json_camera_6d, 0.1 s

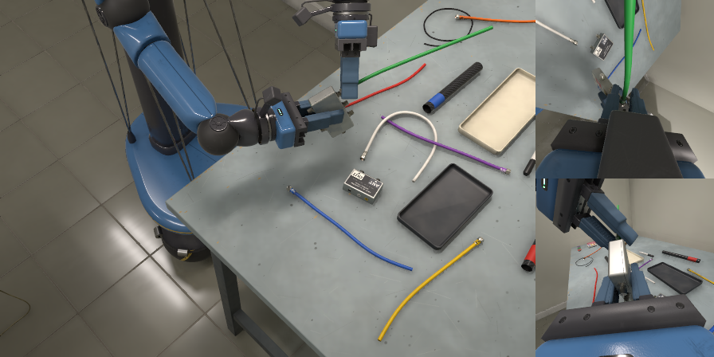R 123 -128 1000, 95 -22 22, 31 76 -57, 24. L 147 -158 964, 2 96 27, -7 27 -96, 21. Base. Camera 932, -1 -56 -83
{"right": {"position": [0.123, -0.128, 1.000], "rotation": [0.042, -0.614, -0.788, 0.310, 0.758, -0.574], "gripper": 0.024}, "left": {"position": [0.147, -0.158, 0.964], "rotation": [0.997, 0.002, -0.073, -0.071, 0.268, -0.961], "gripper": 0.021}, "base": [0.000, 0.000, 0.000]}

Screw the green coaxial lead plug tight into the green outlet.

{"right": {"position": [0.123, -0.127, 0.999], "rotation": [0.040, -0.613, -0.789, 0.310, 0.758, -0.573], "gripper": 0.001}, "left": {"position": [0.149, -0.158, 0.967], "rotation": [0.988, -0.097, 0.124, 0.157, 0.595, -0.788], "gripper": 0.021}, "base": [0.000, 0.000, 0.000]}
